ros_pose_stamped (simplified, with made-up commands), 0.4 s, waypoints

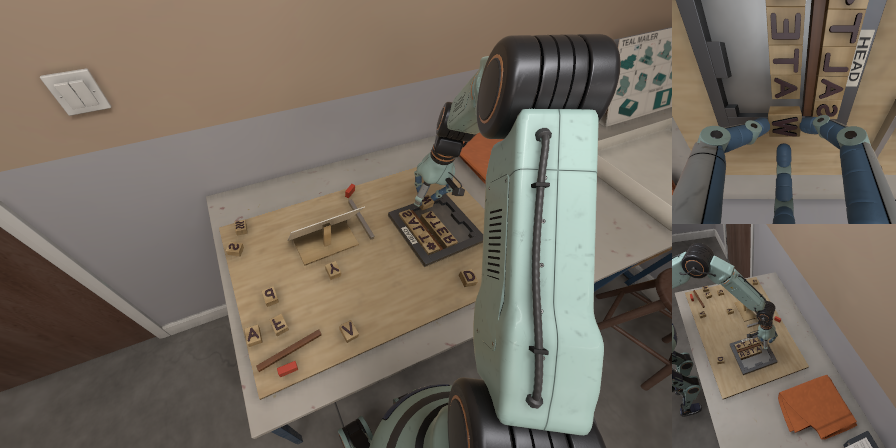R 489 -289 76, 9 1 -100, 49 87 5, 33, tips 0 -26 147, 24 15 146, -16 9 144. Base. Camera 41 180 711, 56 -25 -79, -40 -92 0
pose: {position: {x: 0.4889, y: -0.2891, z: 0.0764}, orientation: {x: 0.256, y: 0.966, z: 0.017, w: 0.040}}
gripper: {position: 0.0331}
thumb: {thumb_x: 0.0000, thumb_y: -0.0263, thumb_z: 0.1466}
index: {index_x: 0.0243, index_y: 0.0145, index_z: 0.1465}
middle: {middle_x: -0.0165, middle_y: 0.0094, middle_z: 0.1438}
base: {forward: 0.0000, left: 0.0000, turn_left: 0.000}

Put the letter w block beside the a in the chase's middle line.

pose: {position: {x: 0.4893, y: -0.2891, z: 0.0726}, orientation: {x: 0.256, y: 0.966, z: 0.017, w: 0.041}}
gripper: {position: 0.0178}
thumb: {thumb_x: 0.0000, thumb_y: -0.0207, thumb_z: 0.1447}
index: {index_x: 0.0188, index_y: 0.0079, index_z: 0.1441}
middle: {middle_x: -0.0162, middle_y: 0.0093, middle_z: 0.1436}
base: {forward: -0.0004, left: -0.0001, turn_left: 0.000}
